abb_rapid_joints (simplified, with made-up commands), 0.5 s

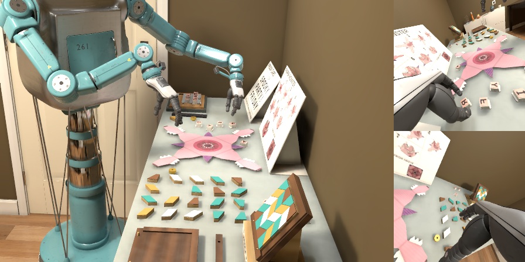R joints 46 -3 -58 91 3 -97 58, 478 51 197, 0 0 -100, 100 0 0, 96, tips 15 -12 123, 21 106 124, 4 106 125. L joints -1 53 11 63 95 -68 -58, 350 532 70, -10 -24 -96, -92 39 0, 20, tips 15 -22 124, 15 -71 126, 7 -43 74. Torso joints 409. Base. Camera 1551 -892 733, -65 66 -38, 70 71 3
T_ROB_R: MoveAbsJ [46.3,-3.0,-57.8,91.0,3.4,-96.7,58.2], v10, fine, tool0;
T_ROB_R: g_MoveTo 96.0;
T_ROB_R: Set_thumb [15.0,-12.0,123.1];
T_ROB_R: Set_index [21.2,105.6,124.2];
T_ROB_R: Set_middle [4.0,106.3,125.3];
T_ROB_L: MoveAbsJ [-1.4,52.9,11.0,62.9,94.8,-68.4,-58.3], v10, fine, tool0;
T_ROB_L: g_MoveTo 19.8;
T_ROB_L: Set_thumb [15.1,-22.4,124.2];
T_ROB_L: Set_index [15.1,-71.3,125.8];
T_ROB_L: Set_middle [6.6,-43.0,73.8];
Set_torso [408.8];
Set_base [0.0,0.0,0.0];

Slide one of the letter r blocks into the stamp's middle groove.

T_ROB_R: MoveAbsJ [46.3,-3.0,-57.8,91.0,3.5,-96.7,58.2], v10, fine, tool0;
T_ROB_L: MoveAbsJ [6.0,49.7,6.6,55.3,91.8,-66.2,-60.7], v80, fine, tool0;
T_ROB_L: g_MoveTo 19.9;
T_ROB_L: Set_thumb [15.3,-22.1,124.3];
T_ROB_L: Set_index [14.9,-71.1,125.7];
T_ROB_L: Set_middle [6.6,-43.1,74.0];
Set_base [0.0,0.1,0.0];
